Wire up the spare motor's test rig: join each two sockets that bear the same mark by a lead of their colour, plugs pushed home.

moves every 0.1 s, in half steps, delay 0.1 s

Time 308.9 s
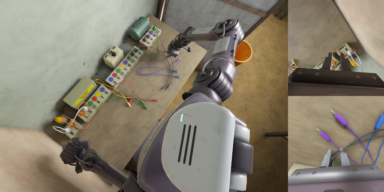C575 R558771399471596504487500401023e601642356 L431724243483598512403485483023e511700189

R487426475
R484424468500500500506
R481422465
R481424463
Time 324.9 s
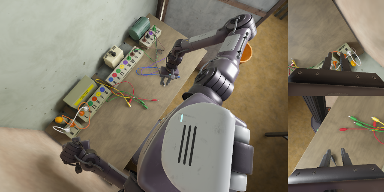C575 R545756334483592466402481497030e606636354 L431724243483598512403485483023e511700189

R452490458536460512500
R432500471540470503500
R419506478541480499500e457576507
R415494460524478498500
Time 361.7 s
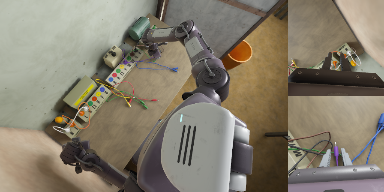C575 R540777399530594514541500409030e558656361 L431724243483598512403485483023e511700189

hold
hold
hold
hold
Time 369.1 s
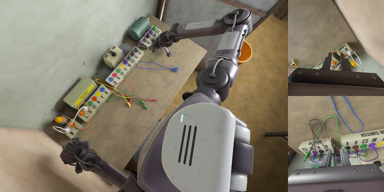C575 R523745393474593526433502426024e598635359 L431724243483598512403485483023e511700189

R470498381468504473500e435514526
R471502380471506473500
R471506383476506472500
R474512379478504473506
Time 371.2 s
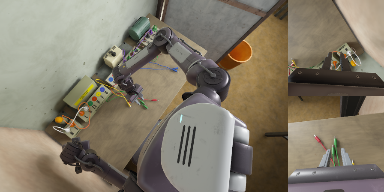C575 R509763308540587470440500420030e534658352 L431724243483598512403485483023e511700189

R517510488500500503500
R527518481502500504500
R538524474504498505500
R543532467505498506500
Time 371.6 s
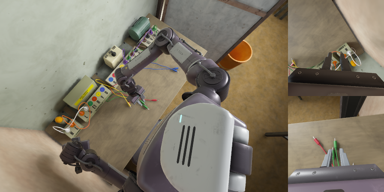C575 R514766305538588471440500420021e538660353 L431724243483598512403485483023e511700189

R543536467504498505500
R537540471502498504500
R529540479503500502500
R517532488
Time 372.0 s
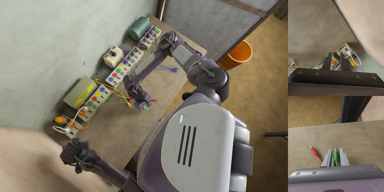C575 R522774298536590474441500419021e541665352 L431724243483598512403485483023e511700189

R508522493502500501500
R502512497
hold
R503502500
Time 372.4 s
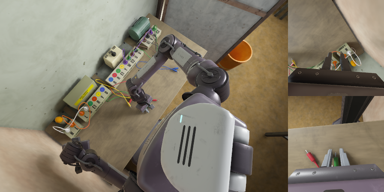C575 R524778297535590475441501419021e541667351 L431724243483598512403485483023e511700189

R503502500500500500479
hold
hold
hold
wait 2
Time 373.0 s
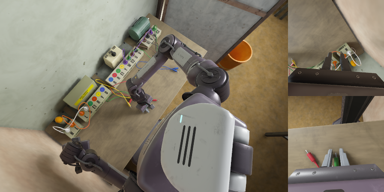C575 R524778297535590475441501419006e542667351 L431724243483598512403485483023e511700189

hold
hold
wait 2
R493492490e490492500
R486486479e484492498
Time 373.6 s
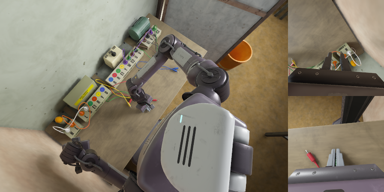C575 R523777297535590475441500419002e541667351 L431724243483598512403485483023e511700189

R484498475
R487512477500500500520
R493512487
hold
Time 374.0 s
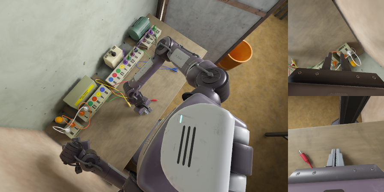C575 R520777292535590475441501419007e537668348 L431724243483598512403485483023e511700189

R501502498
hold
hold
R500500500
R499488502
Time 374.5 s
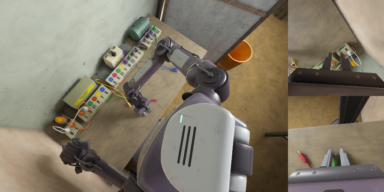C575 R520777292535590475441500419022e537668348 L431724243483598512403485483023e511700189

R494474505500500500506
R478462516
R465454526500500500508
R455456533
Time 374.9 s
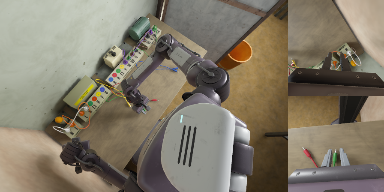C575 R515769296535590475441500419022e537664351 L431724243483598512403485483023e511700189

R450464535
R460476530e478476503
R473488519
R486496509
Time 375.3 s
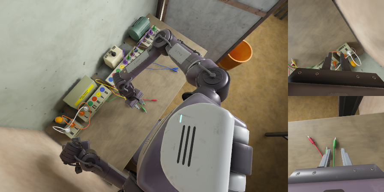C575 R506763302535590475441500419030e533659351 L431725243483598512403485483023e511700189

hold
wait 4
R503502500
hold
hold
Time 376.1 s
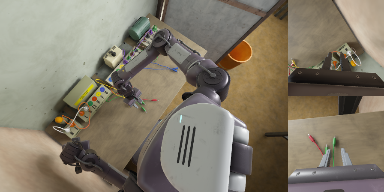C575 R506763303535590475441501419030e533659351 L431724243483598512403485483023e511700189

hold
R502486504500502500500
R502470514498508499500
R505458534497520498500
R507460550495530496500
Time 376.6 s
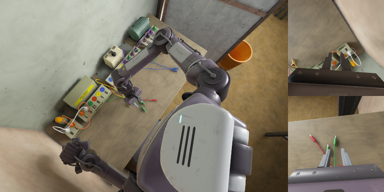C575 R506758305534590472437500422030e537656355 L431724243483598512403485483023e511700189

R506496558494534495500
R509534554494532495500
R506546535496520495500
R501540516498510496500
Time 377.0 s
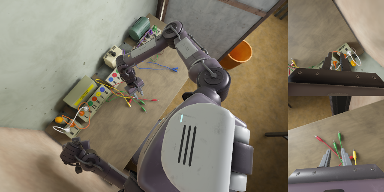C575 R507759318530587461420500440030e544656357 L431724243483598512403485483023e511700189

R500524503500504500500
hold
hold
hold
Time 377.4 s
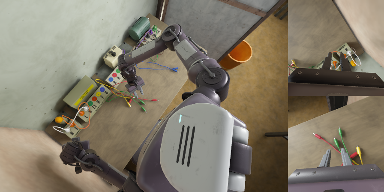C575 R507763318529587460419500442030e544658357 L431724243483598512403485483023e511700189

hold
hold
hold
R498500499
hold
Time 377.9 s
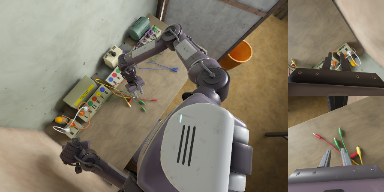C575 R507763319529587460419500442030e543658357 L431724243483598512403485483023e511700189

hold
hold
R506508492502494504500
R511516483505484506500
R517526475510474510500e491502496
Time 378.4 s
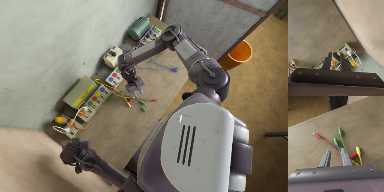C575 R507764318529588462421499439030e543658356 L431724243483598512403485483023e511700189

R517536471513468513500e488504493
R517542471513470513500
R516546472511476508500
R511538483506486505500
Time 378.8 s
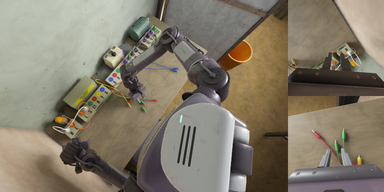C575 R511772311528593476436500423030e540661354 L431724243483598512403485483023e511700189

R505528494502494501470
R504516498500498500500
hold
hold
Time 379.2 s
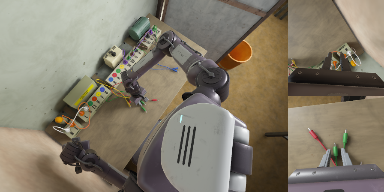C575 R512777310528594479440500420030e539663352 L431724243483598512403485483023e511700189

hold
hold
hold
hold
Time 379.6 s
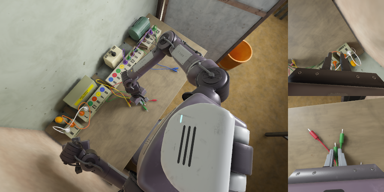C575 R512777310528594479440500420011e540663352 L431724243483598512403485483023e511700189

hold
hold
R500486500502500501500
R497466500502500504500
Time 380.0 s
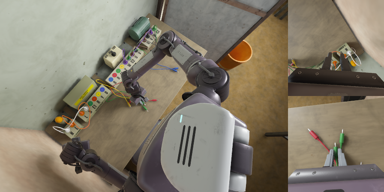C575 R512776310528594479440500420011e540662353 L431724243483598512403485483023e511700189

R494448505504498511500
R492438511509496522500e540454536
R487444510509494537500
R484458511508494552500
